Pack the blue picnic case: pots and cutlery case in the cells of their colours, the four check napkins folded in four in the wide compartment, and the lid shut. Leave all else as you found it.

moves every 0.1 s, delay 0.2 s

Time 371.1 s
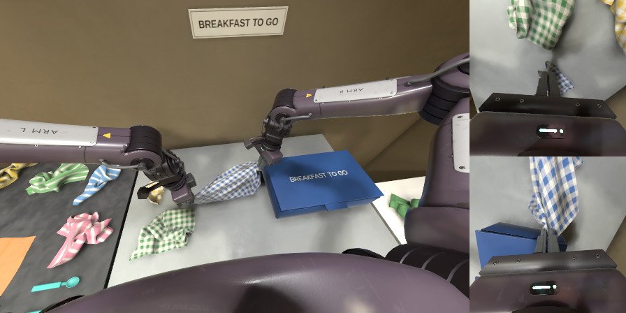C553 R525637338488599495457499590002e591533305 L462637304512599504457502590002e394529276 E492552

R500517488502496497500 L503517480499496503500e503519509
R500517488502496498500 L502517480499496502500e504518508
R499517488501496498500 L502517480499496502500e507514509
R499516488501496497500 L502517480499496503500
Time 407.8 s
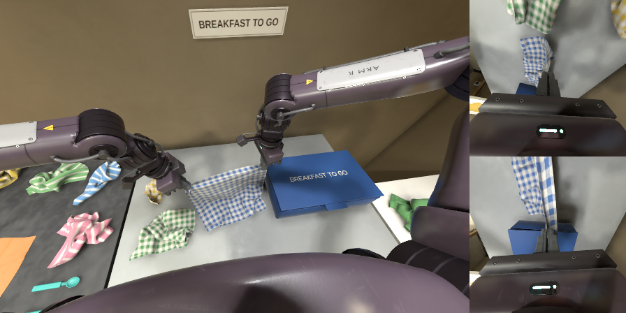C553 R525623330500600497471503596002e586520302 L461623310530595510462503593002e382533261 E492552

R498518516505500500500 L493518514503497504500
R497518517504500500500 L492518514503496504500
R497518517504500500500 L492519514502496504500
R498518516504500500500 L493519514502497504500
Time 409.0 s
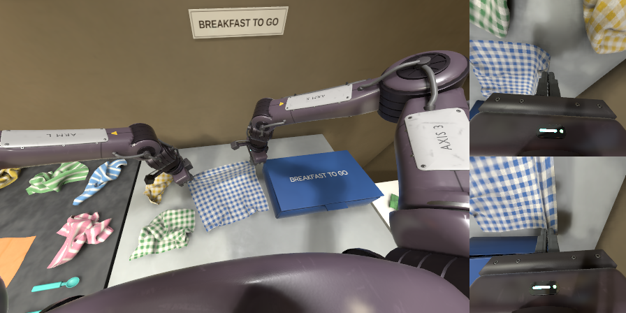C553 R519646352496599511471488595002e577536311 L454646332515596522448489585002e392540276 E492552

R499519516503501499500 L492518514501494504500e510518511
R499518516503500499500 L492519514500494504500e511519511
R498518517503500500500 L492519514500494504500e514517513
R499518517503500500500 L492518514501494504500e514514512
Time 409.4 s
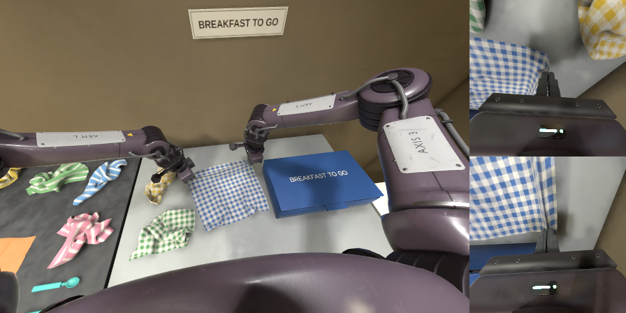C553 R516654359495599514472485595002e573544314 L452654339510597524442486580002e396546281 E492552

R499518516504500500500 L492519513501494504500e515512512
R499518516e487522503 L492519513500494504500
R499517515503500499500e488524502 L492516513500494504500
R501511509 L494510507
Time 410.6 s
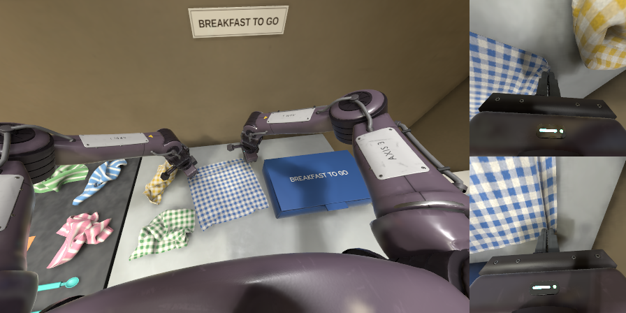C553 R513665369493598519471480594002e566555315 L448665350501597525434482573002e405554288 E492552

hold
hold
R500499499500500500500 L500499499500500500500
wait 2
L500500498
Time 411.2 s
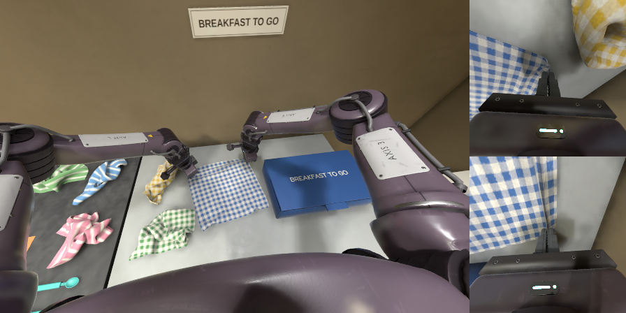C553 R512665369492598519472480594002e566554315 L449665350502597525435482573002e405554288 E492552

R501500498500500500534 L500500498500500500534
hold
hold
R501499499
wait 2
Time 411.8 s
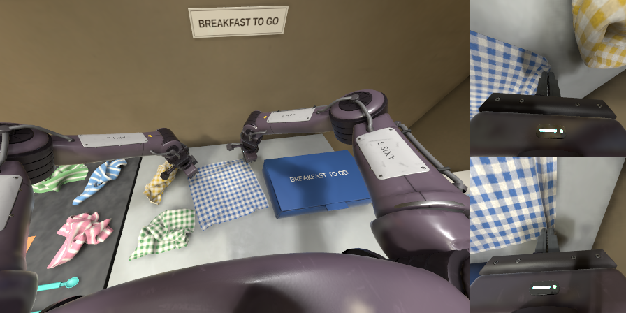C553 R512665369492598519472480594002e566555315 L449665350502597525434482573005e405554288 E492552

hold
hold
hold
hold
hold
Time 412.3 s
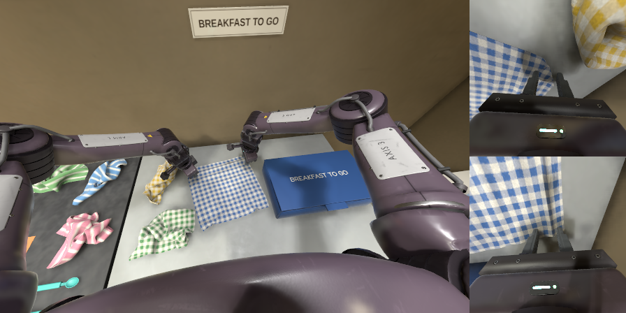C553 R512665369492598519472480594036e566555315 L449665350502597525434482573036e405554288 E492552

hold
R503490499501501499504 L498490498500499502504
R505481499 L497480496500498503500
R504477499501500499500 L498477496
R503479497 L500479496500498500500
R502484494498500499500 L500484495498486498500
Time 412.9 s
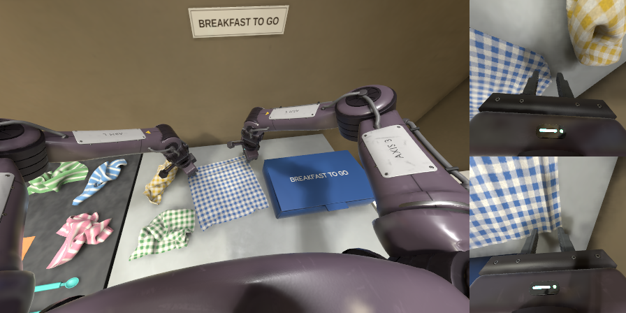C553 R514659369494598520472479594040e567552315 L448659349499597525434481572039e404551287 E492552

R503490491496500499500 L500491491496474497500
R503494490496500499500 L501495490496469497500
R504497489496500498500 L502496489496468496500
R504497489496500498500 L502497487496468496500
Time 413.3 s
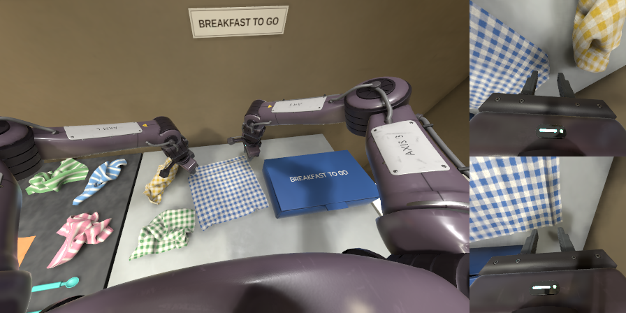C553 R515653367495599516472483594040e570548315 L448654347496598521416485552040e403549287 E492552

R504497488496500499500 L502497487496468497500
R504497488496500498500 L502497487496468497500
R504496489496500498500 L502497488496468496500e502504501
R504496489496501499500 L502497488496468496500
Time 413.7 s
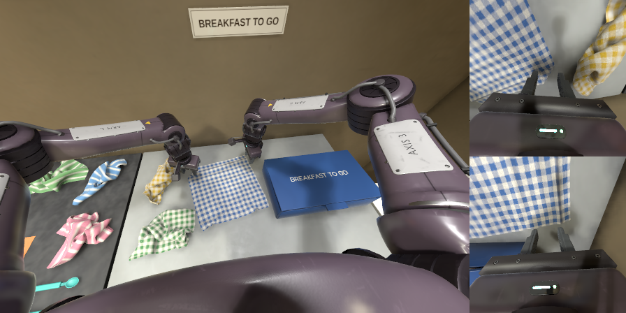C553 R517653362498599510471490595040e570547315 L449652342493599513400493507040e404553287 E492552

R504497489496501499500 L502496488496468497500
R504497488496500498500e493497501 L503497488496468496500
R504497488496500498500 L503498488497468496500e500502501
R504499488 L502499488498468498500e500498500
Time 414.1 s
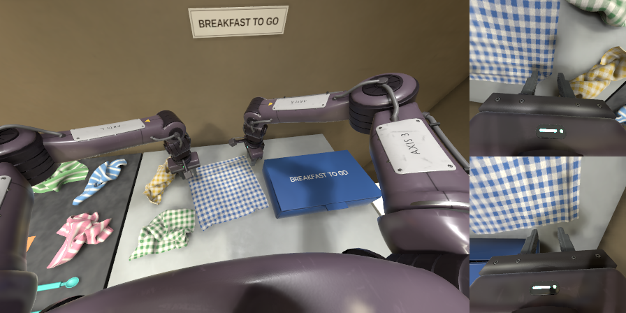C553 R518651358500600504472496596040e570546314 L450651337495600504409497458040e403555287 E492552

R504500488 L502499488500468499500e499502500
R504501488 L504501487501469500500e499502499
R504502488 L503502487501469500500e500498501
R504502488 L502502488501468500500
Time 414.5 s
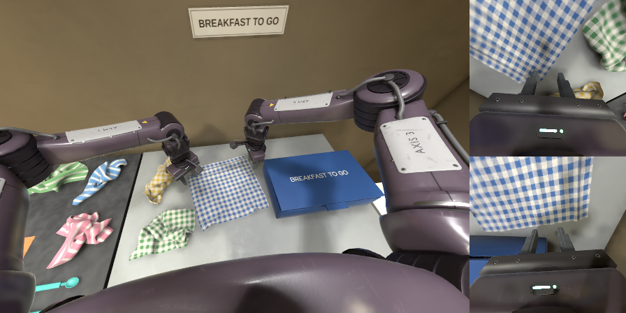C553 R520651353501600501472499596040e572544314 L451651332498600500440499420040e402555286 E492552

R504501488 L502501487500468500500
R504500489 L502500488500469500500e499501499
R505502487 L502502488501469500500e500497500
R505502487 L503502488501469500500e499501499
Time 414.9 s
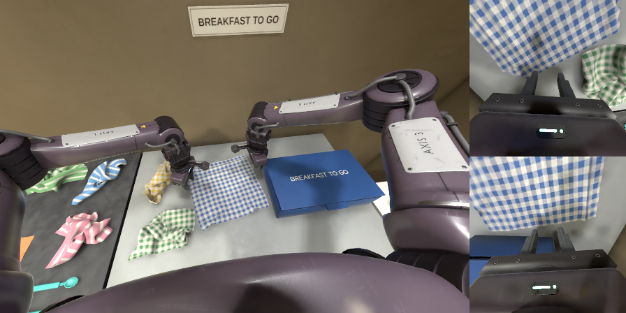C553 R522651348501600502472499596040e575544313 L452651326498600500485500401040e400555284 E492552

R504502488 L502502488501471500500
R502501493 L501501492500482500500
L500500497500494500500
hold
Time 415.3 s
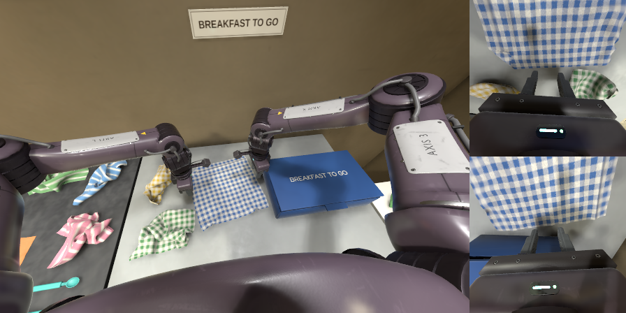C553 R523654343501600501472499596040e578545312 L453654322497600500528501404040e398557284 E492552

hold
hold
hold
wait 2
L500499499
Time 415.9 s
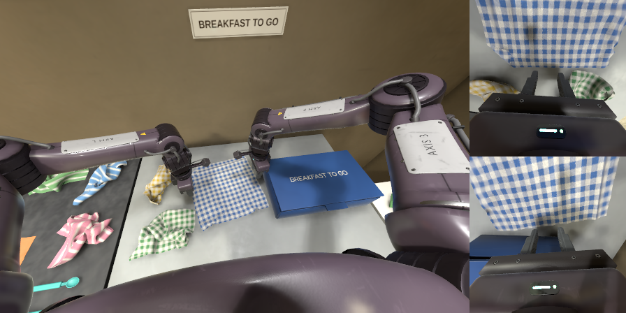C553 R524654343501600501472499596040e579545312 L453654322497600500530501405040e398557283 E492552

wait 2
R500508501500498500497 L501508499500499499497
R499517503499497501500 L502517498500498499497
R498521504499497501500 L502520498500498499500
R499520504500497501500 L502520499500498499500
R500519503500498500500 L502520499500498499500
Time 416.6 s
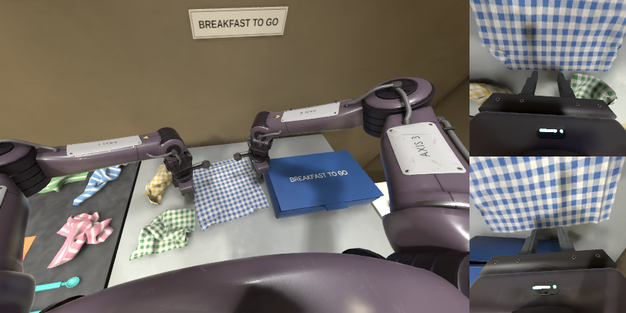C553 R523659345501600500469500595040e577547313 L454659322498600500532500405040e399560283 E492552

R499518503500498501500 L503518498500498499500
R499511501 L501510498
R500503500500499500500 L500503499
hold
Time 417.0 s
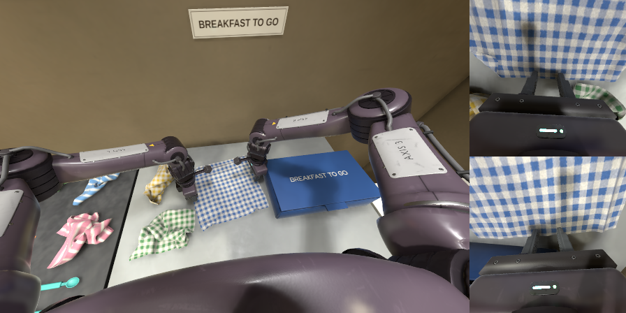C553 R523667346500600500466500594037e574553314 L455667321500600499535499406039e400565284 E492552

hold
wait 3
R500501499 L500501499
R500503499 L500502499
R500504498 L500503499
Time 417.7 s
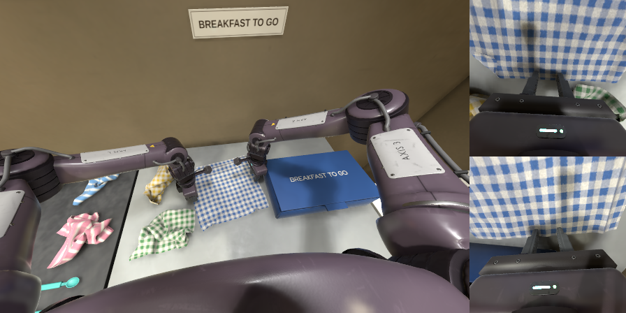C553 R523668347500600500465500594037e573553314 L454667321500600499535500406037e400565284 E492552

L500503499
hold
hold
hold
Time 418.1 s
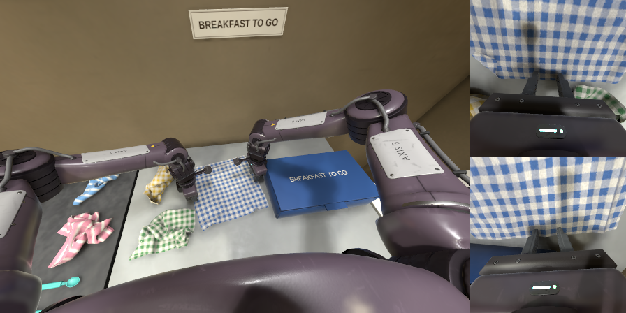C552 R522668347500600500465500594037e573554315 L454668322500600500535500406037e400566284 E492552

R500503498500500500497 L500503499500500500497
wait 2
L500502499
R500503499500500500497 L500502498500500499497
hold
R501502498500500500497 L500502499500500500497
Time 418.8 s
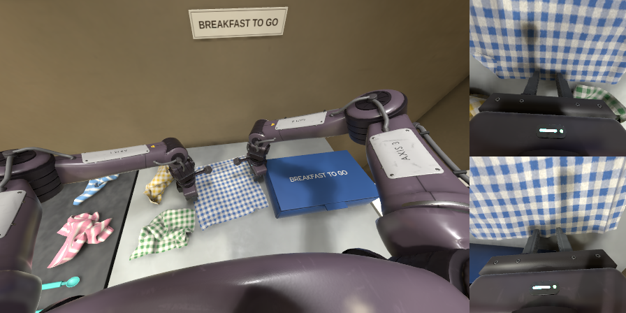C552 R522668347500600500465500594032e573554315 L454668322500600500535500406032e400566284 E492552

hold
R501503499500500500497 L500502499500500500497
hold
R501503498500500500497 L500503498500500500497
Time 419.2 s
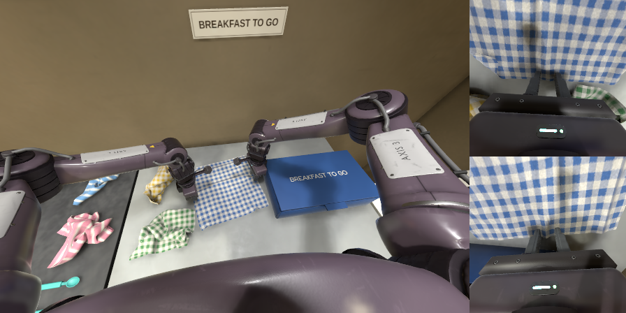C552 R522668347500600500465500594026e573554315 L454668322500600500535500406027e400566284 E492552

hold
R501503498500500500497 L500503499500500500497
hold
R500503499500500500497 L499502499500500500497
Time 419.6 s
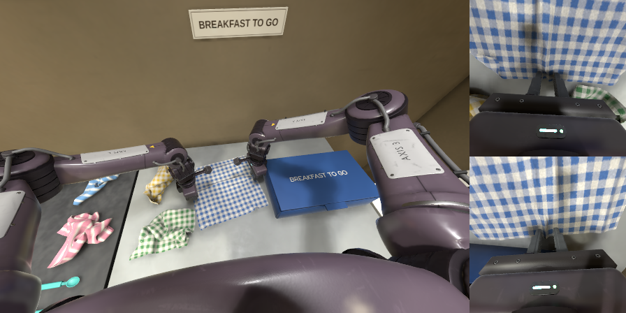C552 R522668347500600500465500594021e573554315 L454668322500600500535500406022e400566284 E492552

R500504499
R501504499500500500497 L500503499500500500497
R501503499
R501503498500500500497 L500503499500500500497
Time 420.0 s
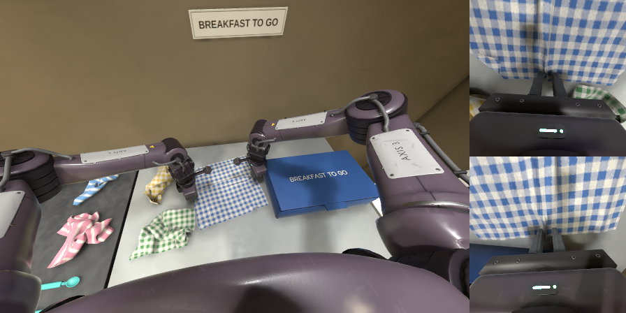C552 R522668347500600500465500594015e573554315 L454668322500600500535500406017e400566284 E492552

hold
R501503499500500500497 L500502499500500500497
hold
R501503499500500500497 L500502499500500500497
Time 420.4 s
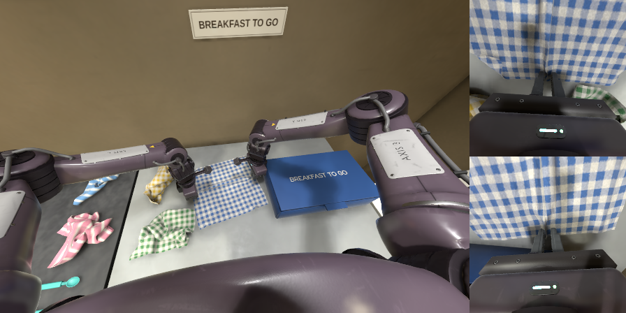C552 R522668347499600500465500594010e573554315 L454668322500600500535500406012e400566284 E492552

hold
R501503499500500500497 L500503499500500500497
hold
R501504499 L500503498499500500497
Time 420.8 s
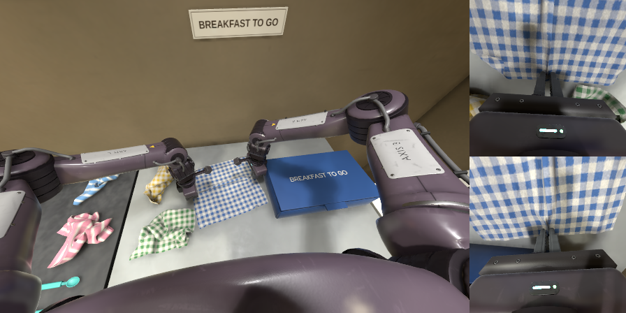C552 R522668347499600500465500594002e574554315 L454668322500600500535500406005e400566284 E492552

hold
L500502498
R501503499500500499507
L500503498
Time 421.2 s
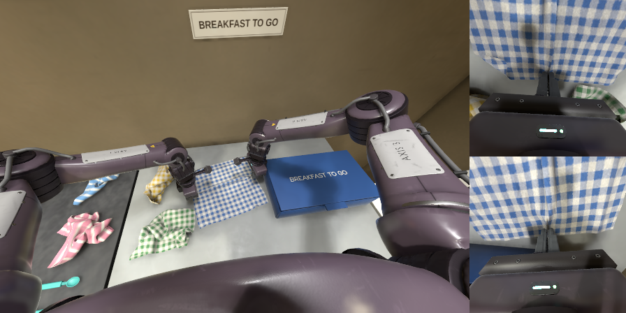C552 R522668347499600500465500594002e573554315 L454668322500600500535500406002e400566284 E492552

L500503498500500500507
hold
hold
hold
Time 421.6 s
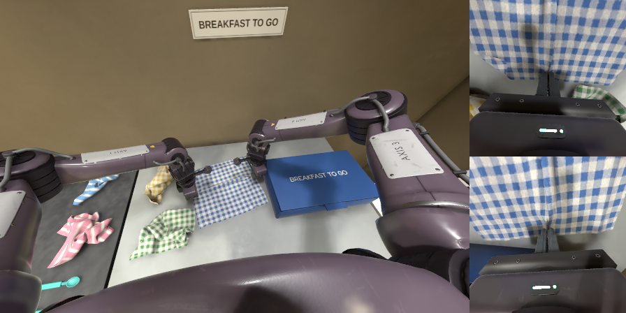C552 R522668347500600500465500594002e573554315 L454668322500600500535500406002e400566284 E492552

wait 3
R501495499500500500490 L500494498500500500490
R501486499 L500485498
R501480499 L500479499
R502479498500501500500 L500478498
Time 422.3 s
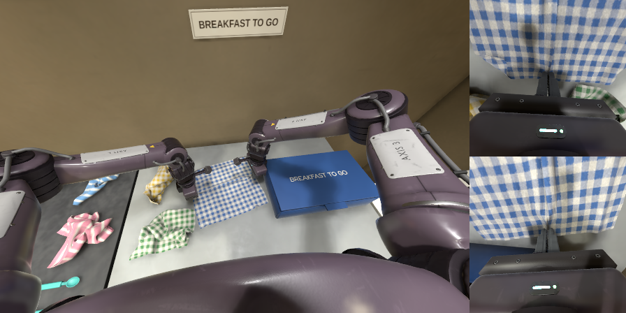C553 R523667347500600500465500594002e574553314 L454667322500600500535500406002e400565284 E492552

R501478498 L500479498
R500479499 L500480499
R500480500499500500500 L500479499499501500500e500485502
R500480500 L500479498e500479502
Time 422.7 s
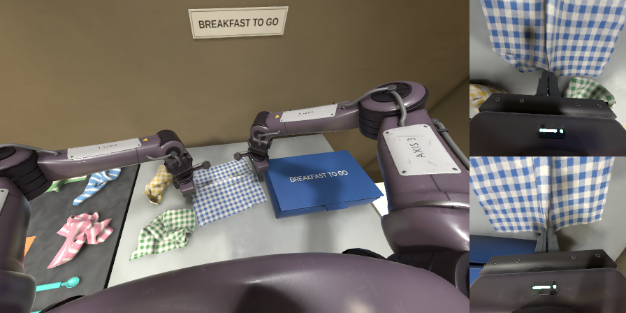C553 R523658347500600500466500594002e577548313 L454658321500600500535500406002e398561283 E492552

R499479502500498500500 L501479496500498500500e500478502
R498478503500496500500e496488500 L501479494500496500500e502478500
R496478503500495500500e494487500 L501478493500495500500e501478500
R496478504500495500500 L501478493500495500500e501478499
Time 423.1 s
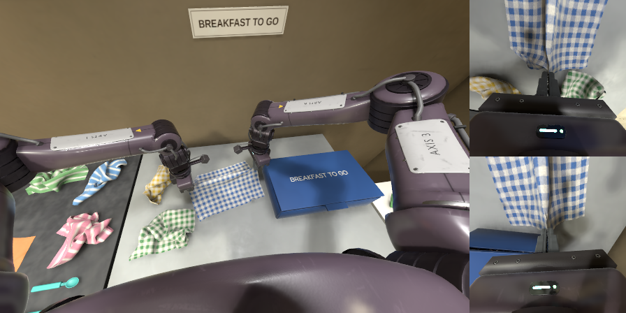C553 R523648347500600500465500594002e578543312 L454648321500600500536500407002e397552282 E492552

R496479504500495500500 L501479492500495500500e501479498
R496479505500495500500 L502479493500495500500e502479498
R496479504500495500500 L501479493500495500500e501483497
R496478504500495500500 L501478493500495500500e500484496
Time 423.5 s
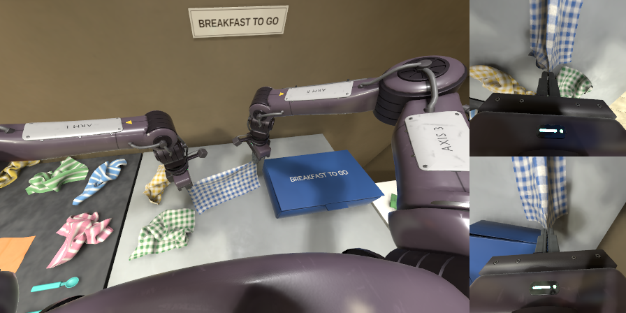C553 R521639350500600500458500591002e577537312 L455638318500600500543500410002e397542281 E492552

R496478504500495500500 L501478492500495500500e503480496
R496478504500494500500 L501479492499495500500e503478495
R496478504500494500500 L502478492499495500500e503479495
R497480504500496500500 L502480493500495500500e502485495
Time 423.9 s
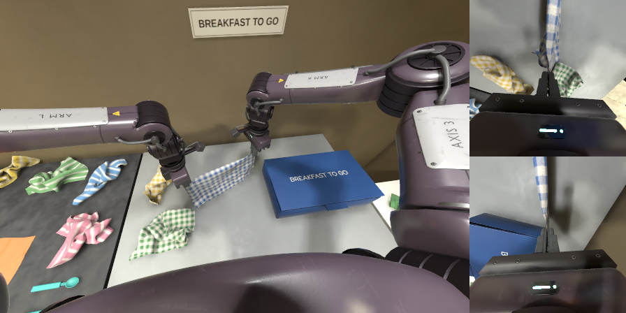C553 R519629352500600499451500587002e576532311 L455629315500600500550500413002e396533279 E492552

R498488502500498500500 L501488496
R500496500 L500496498500499500500
hold
R501500499 L500500499
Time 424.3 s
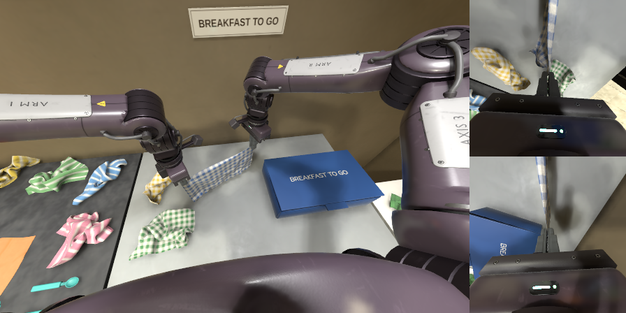C553 R517621354500600499445500583002e574528310 L456621313500600500555500417002e396527277 E492552

hold
hold
hold
R501499498
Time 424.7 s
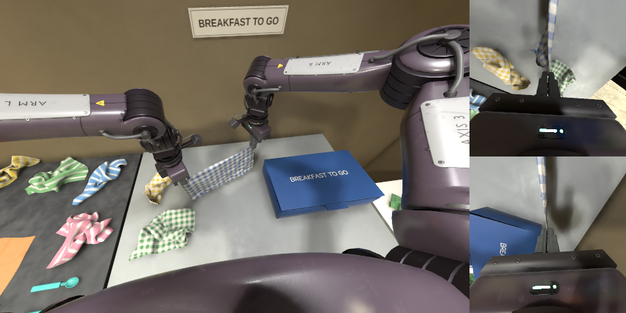C553 R518621354500600499445500583002e574528310 L456621313500600500555500417002e396526276 E492552

hold
hold
hold
hold
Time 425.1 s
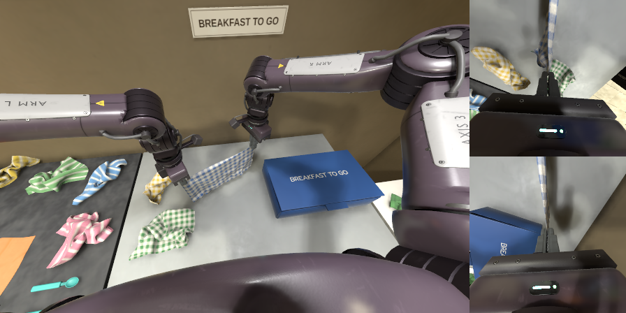C553 R518621354500600499445500583002e574528310 L456621313500600500555500417002e396527276 E492552

hold
hold
hold
hold
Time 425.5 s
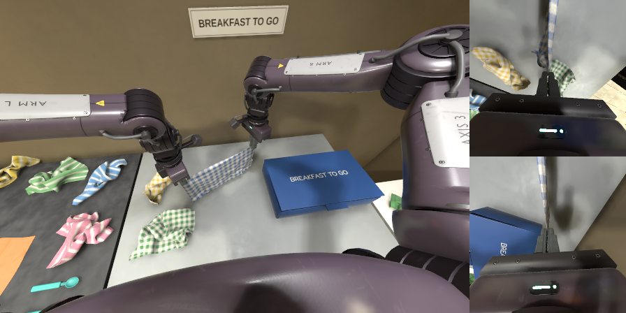C553 R518621354500600499445500583002e574528310 L456621313500600500555500417002e396527276 E492552

hold
hold
hold
hold
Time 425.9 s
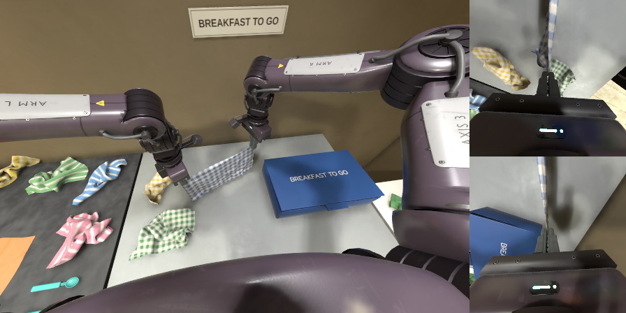C553 R518621354500600499445500583002e574528310 L456621313500600500555500417002e396527276 E492552

hold
hold
hold
hold
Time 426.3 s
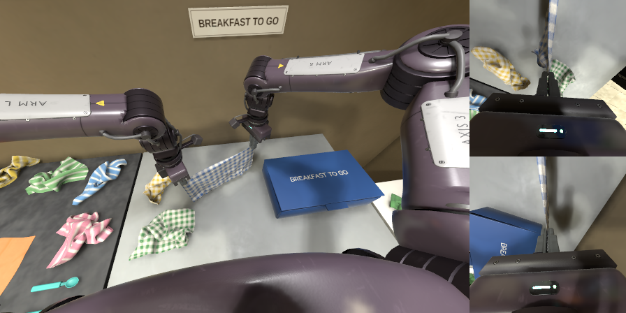C553 R518621354500600499445500583002e574528310 L456621313500600500555500417002e396527276 E492552

R494502505502497501500 L499501500501497502500
R487504511504494503500 L497503501503494503500
R485504514504493504500 L497505501504493504500
R485503514504493504500 L497504501504494504500
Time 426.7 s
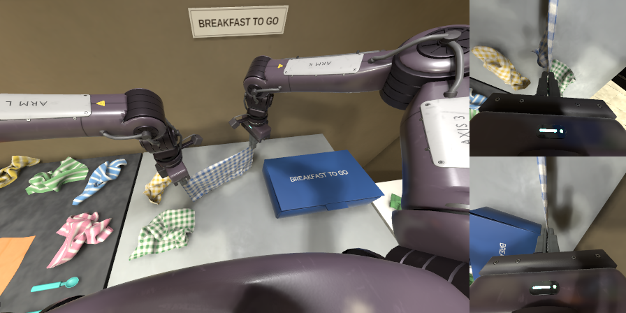C553 R517622355499600500444499583002e573529311 L456621313499600500557501418002e397527277 E492552

R485504513505493503500 L497504501504494503500
R485504512505494503500 L497504501504493503500
R485503513504494504500 L497504501504494504500e508498506
R485503513504493504500 L497504501504494504500e511494506
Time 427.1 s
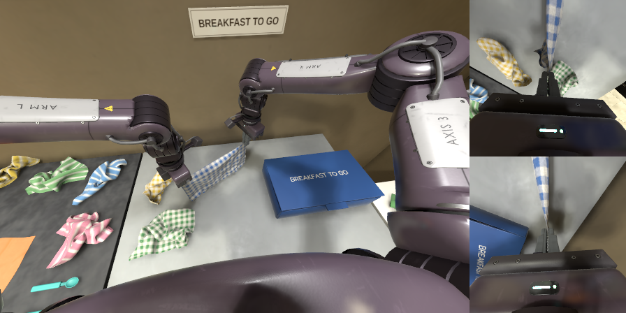C553 R510624361493600506435491576002e570531312 L454624314493600506565509424002e398527278 E492552

R486504513504493504500 L497503501504493504500e510493505
R486504513504494504500 L497503501504493503500
R485503513504494504500 L497504501504494503500e509498505
R485504512505494503500 L496504501504494504500
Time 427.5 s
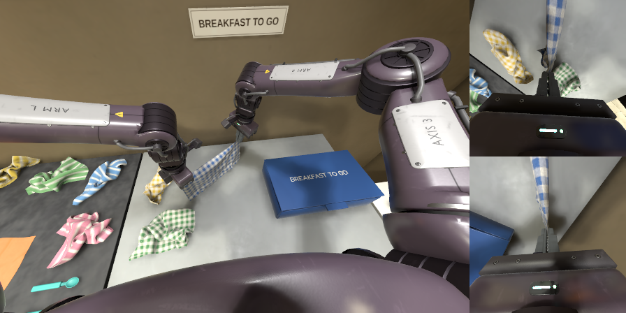C553 R503626368487599511429483568002e566533313 L453626315487598511571517432002e402525280 E492552

R487504510505493503500 L498504500504494504500
R491505508504494504500 L500506499504494503500
R498507503502497502500 L503508496502496502500
R504510498500499500500 L506510494500499500500
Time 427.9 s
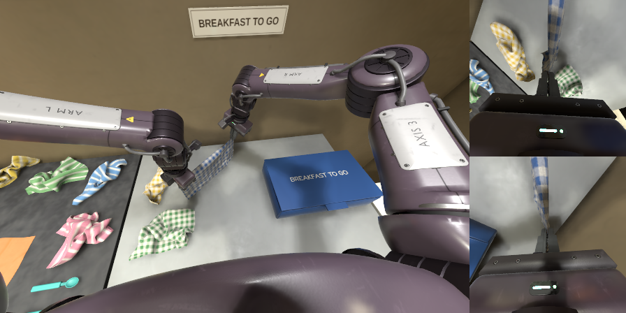C553 R496628373481597515423475559002e563535314 L451628316480597515576525440002e406524282 E492552

R507511494499499499500 L509511492499500499500
R510512492499500499500 L510512491499500499500
R511512491499500499500 L511512492499500498500
R511513490499500499500 L511513491
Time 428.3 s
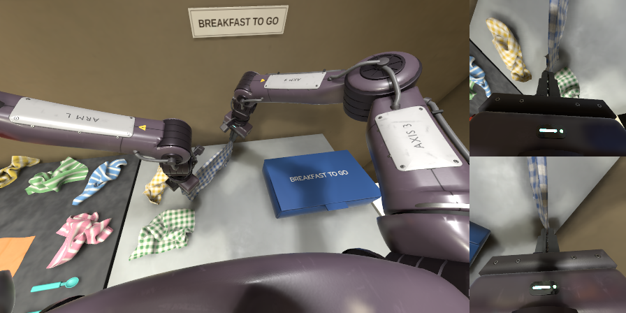C553 R497632374479597515422474556002e563538314 L453632314479597515578526443002e408527285 E492552

R512513491499500498500 L511513491499500498500
R512514491498500497500e497503501 L511514490498500497500
R512514490498500496500 L512515490497500497500
R511514490498500496500 L512515490497500497500
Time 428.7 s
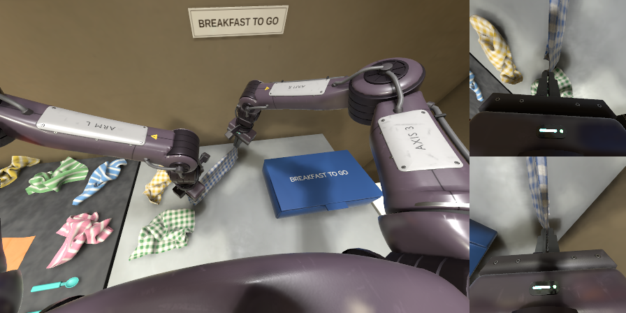C553 R501639370481597514421476557002e567540314 L458638310481597514579523443002e411531288 E492552

R512515490498500497500 L511515490498500497500
R512515490498500497500 L512514490498500496500
R512515490497500497500 L512514490498500496500
R512514490497500497500 L512515490498500497500
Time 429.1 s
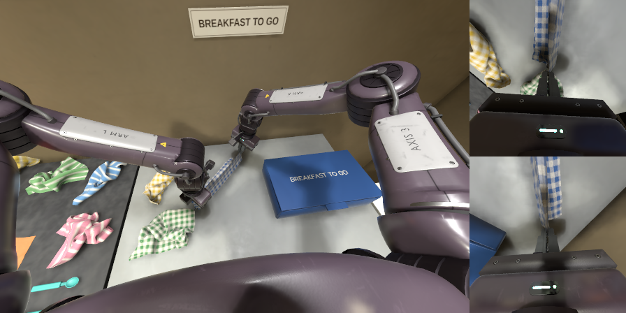C553 R507646366486598511420483558002e567542315 L464646306486598510579517442002e413537291 E492552

R512514490498500496500 L512515490498500497500
R513515490498500496500e502514501 L511515490498500497500
R512515490498500497500 L511515490498500497500
R512515490498500497500 L512514490497500497500
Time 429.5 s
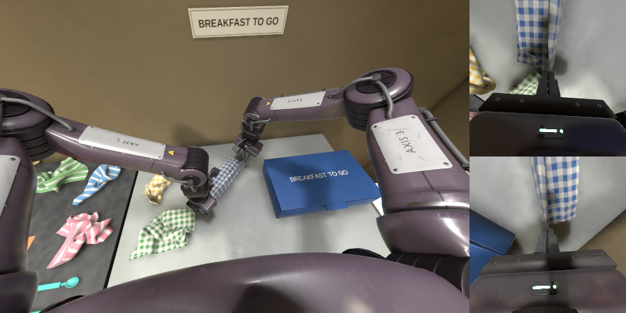C553 R512653362491599507419489558002e567544315 L469652302491599507580511441002e414543293 E492552

R511514491498500497500 L512514490497500496500
R512514490498500497500 L512515490498500496500
R512514490498500497500 L511515490498500497500
R511513490498500497500 L511513491498500497500
